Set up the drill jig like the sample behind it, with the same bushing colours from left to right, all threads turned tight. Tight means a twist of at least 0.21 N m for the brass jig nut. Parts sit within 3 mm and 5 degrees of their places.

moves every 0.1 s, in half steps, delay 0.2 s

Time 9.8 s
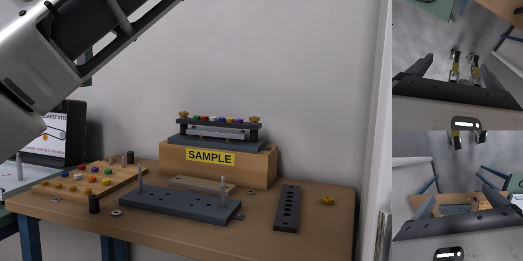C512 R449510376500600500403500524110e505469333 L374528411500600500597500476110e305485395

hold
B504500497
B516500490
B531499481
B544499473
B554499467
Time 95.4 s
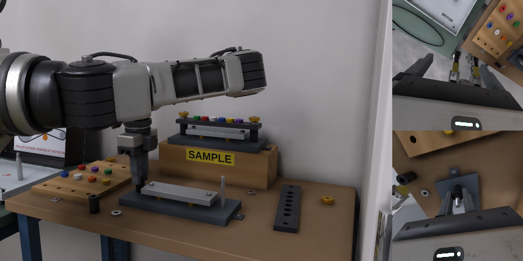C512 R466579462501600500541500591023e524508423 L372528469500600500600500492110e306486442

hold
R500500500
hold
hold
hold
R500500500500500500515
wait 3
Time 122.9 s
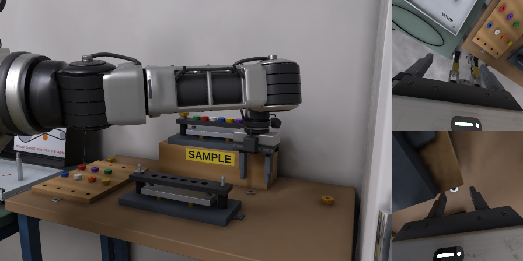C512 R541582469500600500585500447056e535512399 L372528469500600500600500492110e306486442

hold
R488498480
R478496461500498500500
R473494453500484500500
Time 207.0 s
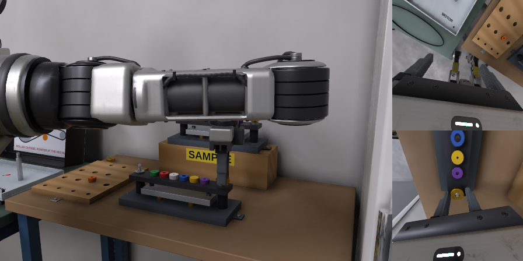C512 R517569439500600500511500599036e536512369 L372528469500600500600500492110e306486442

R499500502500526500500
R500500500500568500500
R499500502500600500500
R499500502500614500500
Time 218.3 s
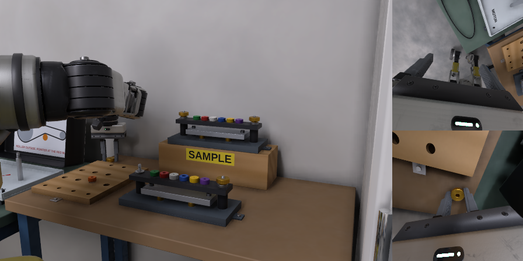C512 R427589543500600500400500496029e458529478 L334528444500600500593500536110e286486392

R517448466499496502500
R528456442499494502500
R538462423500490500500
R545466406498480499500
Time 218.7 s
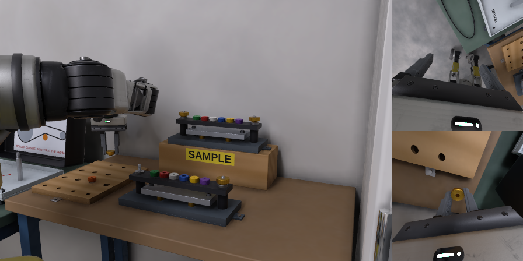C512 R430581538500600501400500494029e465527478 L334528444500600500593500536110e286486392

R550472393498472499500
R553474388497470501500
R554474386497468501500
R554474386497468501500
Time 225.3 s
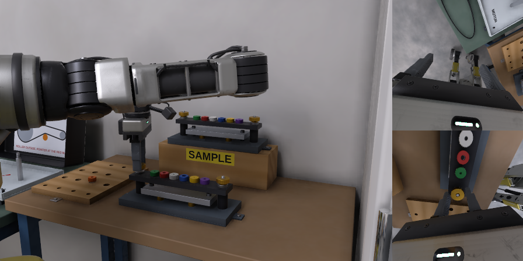C512 R466569462500600500500500400036e526508422 L334528444500600500593500536110e286486392

R500500500500380500500
R500500500500378500500
R500500500500378500500
R500500500500378500500
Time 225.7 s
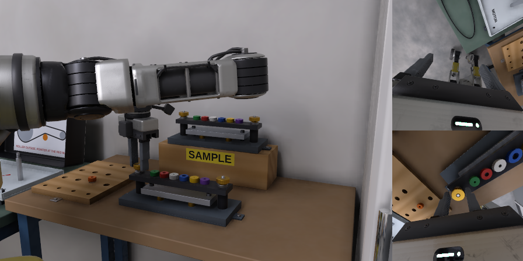C512 R466569462500600500575500434036e526509422 L334528444500600500593500536110e286486392

R500500500500378500500
R500500500500378500500
R500500500502378501500
R500500500502378501500e498506499
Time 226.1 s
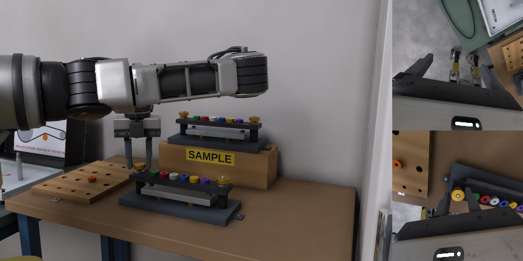C512 R466569462500600500598500518036e526508423 L334528444500600500593500536110e286486392

R500500500500380500500
R500500500500380500500
R500500500500378500500
R501500498500378500500
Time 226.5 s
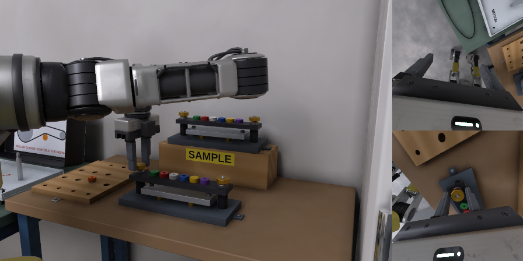C512 R466569462500600500558500582036e526509422 L334528444500600500593500536110e286486392

R500500500500378500500
R500500500500378500500
R500500500500378500500
R500500500500378500500e503506499
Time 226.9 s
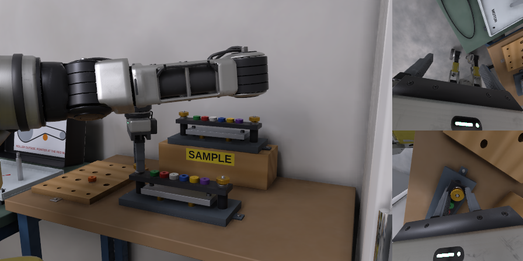C512 R466569462500600500462500593036e526508422 L334528444500600500593500536110e286486392

R500500500500378500500
R500500500502378501500
R500500500500380500500
R500500500501380498500
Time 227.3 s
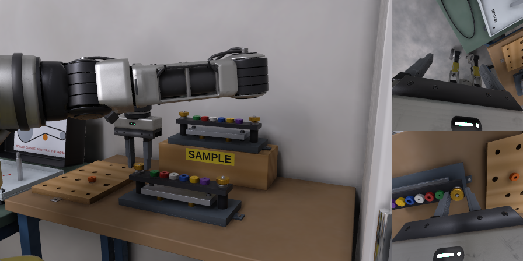C512 R466569462500600500408500539036e526509422 L334528444500600500593500536110e286486392

R500500500500384500500
R500500500500412500500
R500500500500448500464
R500500500500490500500
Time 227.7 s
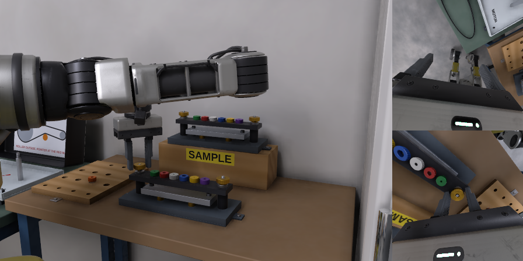C512 R466569462500600500415500448036e526508422 L334528444500600500593500536110e286486392

R500500500500526500500
R500500500500570500500e499508502
R500500500500604500500
R498500499500618500500
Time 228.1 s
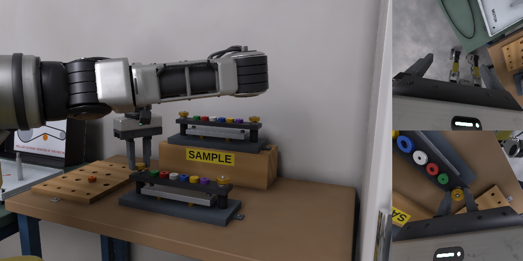C512 R466569462500600500414500449029e526508422 L334528444500600500593500536110e286486392

R498500499500620500500
R498500499500622500500
R498500499500622500500
R498500499500622500500
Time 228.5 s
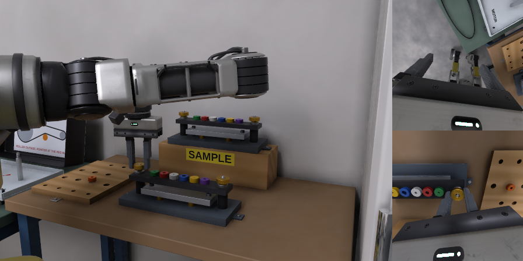C512 R466569462500600500405500531029e526509422 L334528444500600500593500536110e286486392

R497500501500622500500e501506503
R497500501500622500500
R497500501500622500500
R497498501500622500500
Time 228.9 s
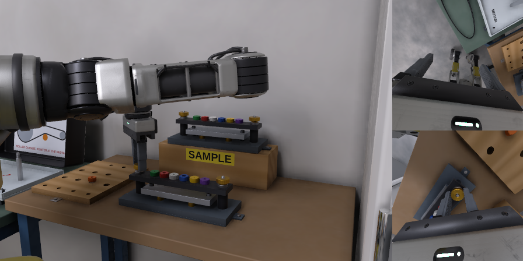C512 R466569462500600500465500594029e526509422 L334528444500600500593500536110e286486392

R497498501501622503500
R497498501502622501500
R497498501500622500500
R497498501500620500500e501506503
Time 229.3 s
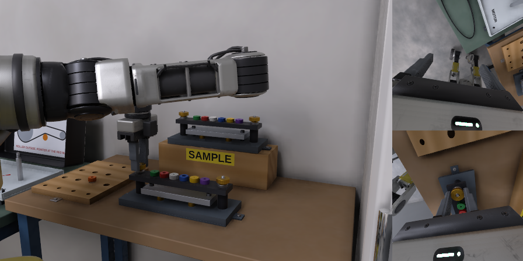C512 R466569462500600500541500591029e526508422 L334528444500600500593500536110e286486392

R497498501502622501500
R497498501502622501500
R499498502500622500500
R499498502500622500500
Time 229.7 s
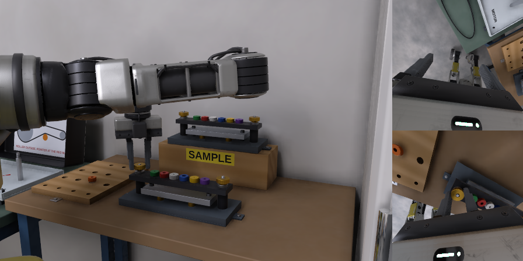C512 R466569462500600500599500515029e526509422 L334528444500600500593500536110e286486392

R499498502502622501500
R499498502502622501500e501506498
R499498502500622500500
R499498502500622500500
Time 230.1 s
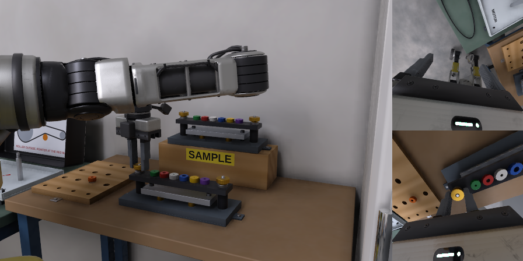C512 R466569462500600500581500441029e526508422 L334528444500600500593500536110e286486392

R499498502500616500500
R499498502500588500500
R499498502500554500500
R500498500500526500500
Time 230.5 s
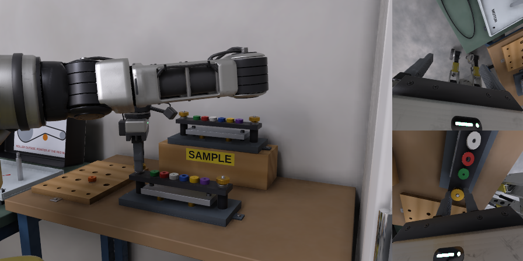C512 R466569462500600500507500400029e526509423 L334528444500600500593500536110e286486392

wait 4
R500496500
hold
hold
R500496500500484500510
R500496500500464500507
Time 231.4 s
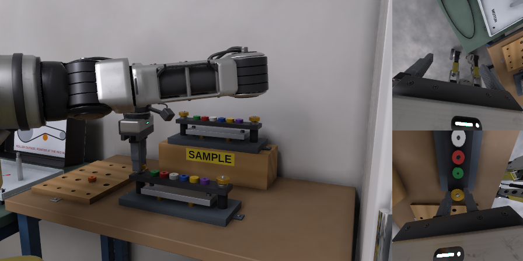C512 R466569462500600500482500402029e526508422 L334528444500600500593500536110e286486392

R500498500500430500500
R500500500500398500500
R500500500500382500500
R501500498500378500500e501506498
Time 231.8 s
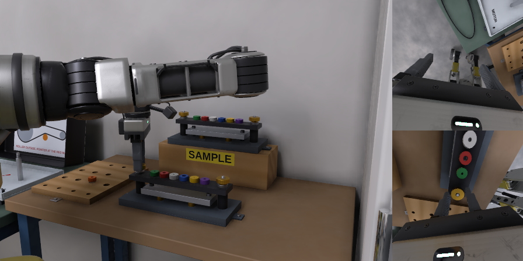C512 R466569462500600500509500400036e526508422 L334528444500600500593500536110e286486392

R501500498500378500500
R498500499500378500500
R498502499500378500500
R500500500500378500500
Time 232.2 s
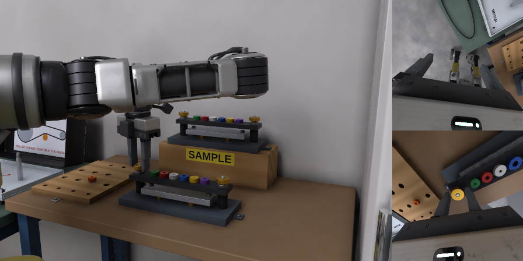C512 R466569462500600500575500434036e526509422 L334528444500600500593500536110e286486392

R502500501500378500500
R500500500500378500500
R500500500502378501500e499504497
R500500500502378501500
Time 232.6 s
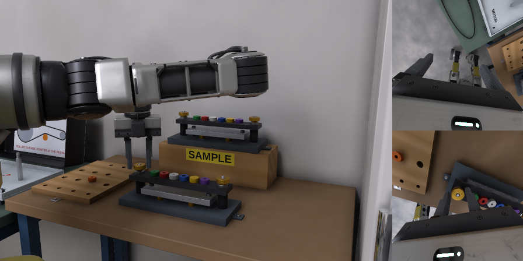C512 R466569462500600500596500528036e526508422 L334528444500600500593500536110e286486392

R500500500500380500500
R500500500500380500500
R500500500500378500500
R500500500500378500500
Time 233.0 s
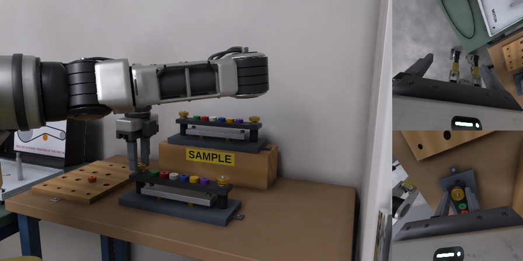C512 R466569462500600500539500592036e526509422 L334528444500600500593500536110e286486392

R500500500500378500500
R500500500500378500500e499504502
R500500500500378500500
R500500500500378500500
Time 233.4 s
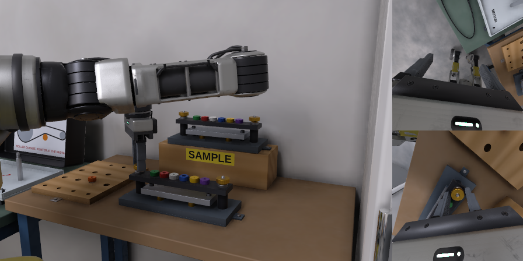C512 R466569462500600500452500588036e526508422 L334528444500600500593500536110e286486392

R500500500500378500500
R500500500502378501500
R500500500500380500500e503506499
R500500500501384498500
